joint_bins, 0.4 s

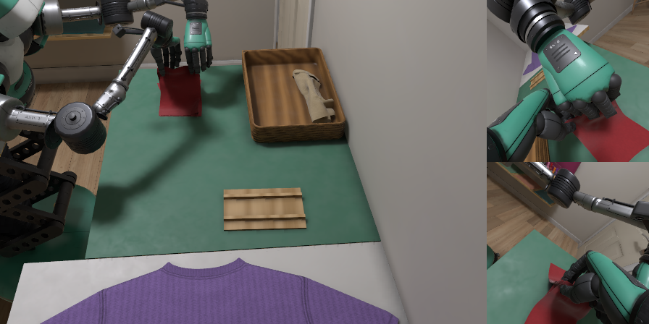R joints 108 23 -67 87 102 -78 -25, 541 50 105, 0 0 -100, 1 100 0, 2, tips 14 35 125, 20 52 126, 4 52 126, -13 49 122, -28 49 109. L joints 103 21 -53 65 97 -93 -47, 631 49 104, 0 -1 -100, 1 100 -1, 1, tips 15 -36 125, 21 -52 126, 4 -52 125, -12 -47 122, -28 -49 109. Torso joints 91. Base. Camera 712 -1267 937, 3 74 -68, 100 -5 0

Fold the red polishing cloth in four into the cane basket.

148 108 136 103 134 113 134 0 128 128 128 128 128 128 128 128 128 128 128 128 128 128 128 150 124 136 107 132 107 126 0 128 128 128 128 128 128 128 128 128 128 128 128 128 128 128 128 128 128 128
